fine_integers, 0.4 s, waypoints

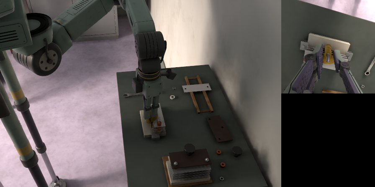R 511 -218 852, 0 0 -100, 0 100 0, 22. Base. Camera 260 -808 1528, 26 68 -69, 93 -36 -1
51121,-21840,85241,26,-31405,65,2176,0,0,0

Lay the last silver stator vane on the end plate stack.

52940,-21235,91653,1403,-31422,-27,6174,-19,2,0
